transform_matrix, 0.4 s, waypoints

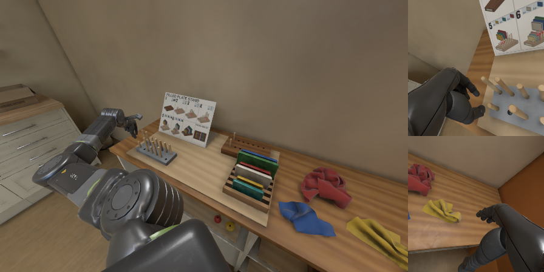R 501 -189 313, 0 0 -100, 100 0 0, 96, tips 15 -12 123, 21 106 124, 4 106 125, -13 107 122, -28 104 102. L 17 861 139, 2 6 -100, -35 -94 -6, 10, tips 15 -29 125, 15 -64 126, 6 -44 74, -10 -40 66, -21 -39 60. Base. Head 60 36. Camera 43 78 612, 40 70 -59, 86 -51 -2
right matrix: 0.000 1.000 -0.001 0.501 1.000 0.000 0.000 -0.189 0.000 -0.001 -1.000 0.313; gripper: 0.096; thumb: 0.015 -0.012 0.123; index: 0.021 0.106 0.124; middle: 0.004 0.106 0.125; ring: -0.013 0.107 0.122; little: -0.028 0.104 0.102
left matrix: 0.938 -0.346 0.021 0.017 -0.347 -0.936 0.057 0.861 0.000 -0.061 -0.998 0.139; gripper: 0.010; thumb: 0.015 -0.029 0.125; index: 0.015 -0.064 0.126; middle: 0.006 -0.044 0.074; ring: -0.010 -0.040 0.066; little: -0.021 -0.039 0.060
base: 0.000 0.000 0.000
head: 1.041 0.625

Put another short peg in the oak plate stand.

right matrix: 0.000 1.000 -0.003 0.501 1.000 0.000 0.000 -0.189 0.000 -0.003 -1.000 0.313
left matrix: 0.938 -0.346 0.022 0.017 -0.347 -0.936 0.058 0.861 0.000 -0.062 -0.998 0.089; gripper: 0.009; thumb: 0.015 -0.031 0.125; index: 0.015 -0.062 0.126; ring: -0.010 -0.041 0.065; little: -0.021 -0.039 0.059
